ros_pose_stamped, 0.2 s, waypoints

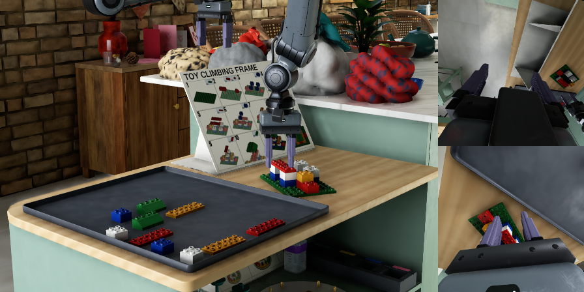R 281 -342 87, 0 0 -100, -70 71 0, 43. L 546 118 326, 0 0 -100, 0 -100 0, 94. Base. Camera -1076 -1389 540, 72 66 -24, 68 -74 0
right_pose: {position: {x: 0.2806, y: -0.3416, z: 0.0873}, orientation: {x: 0.381, y: -0.925, z: 0.001, w: 0.000}}
right_gripper: {position: 0.0428}
left_pose: {position: {x: 0.5458, y: 0.1181, z: 0.3257}, orientation: {x: 1.000, y: 0.000, z: 0.000, w: 0.000}}
left_gripper: {position: 0.0940}
base: {forward: 0.0000, left: 0.0000, turn_left: 0.000}

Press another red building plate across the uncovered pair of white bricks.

right_pose: {position: {x: 0.1542, y: -0.4190, z: 0.0821}, orientation: {x: 0.173, y: -0.985, z: 0.000, w: 0.000}}
left_pose: {position: {x: 0.5459, y: 0.1179, z: 0.3258}, orientation: {x: 1.000, y: 0.000, z: 0.000, w: 0.000}}
base: {forward: 0.0001, left: 0.0001, turn_left: 0.000}
